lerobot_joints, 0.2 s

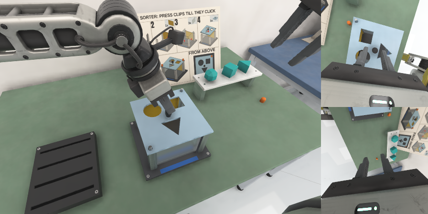R joints 105 75 -59 132 -75 115 -44, 312 -304 327, 32 -10 -94, 93 22 30, 35. L joints 98 13 -92 103 -86 65 8, 373 -99 180, 5 -39 -92, -99 -13 0, 38. Torso joints 389. Base. Head -14 48. Camera 116 -19 460, 65 -16 -74, -24 -97 0
{"right_j1.pos": 104.7, "right_j2.pos": 75.4, "right_j3.pos": -59.3, "right_j4.pos": 132.4, "right_j5.pos": -75.2, "right_j6.pos": 115.0, "right_j7.pos": -44.0, "right_grip.pos": 32, "left_j1.pos": 97.7, "left_j2.pos": 13.0, "left_j3.pos": -92.4, "left_j4.pos": 103.2, "left_j5.pos": -86.1, "left_j6.pos": 64.9, "left_j7.pos": 8.1, "left_grip.pos": 34, "t1.pos": 388.8, "forward.pos": 0.0, "left.pos": 0.0, "turn_left.pos": 0.0, "pan.pos": -14.0, "tilt.pos": 47.9}

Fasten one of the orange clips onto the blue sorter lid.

{"right_j1.pos": 102.5, "right_j2.pos": 74.5, "right_j3.pos": -60.9, "right_j4.pos": 131.5, "right_j5.pos": -77.0, "right_j6.pos": 112.7, "right_j7.pos": -44.3, "right_grip.pos": 32, "left_j1.pos": 101.0, "left_j2.pos": 16.7, "left_j3.pos": -92.2, "left_j4.pos": 104.0, "left_j5.pos": -83.9, "left_j6.pos": 67.1, "left_j7.pos": 8.0, "left_grip.pos": 34, "t1.pos": 388.6, "forward.pos": -0.3, "left.pos": 0.0, "turn_left.pos": 0.0, "pan.pos": -14.0, "tilt.pos": 47.9}
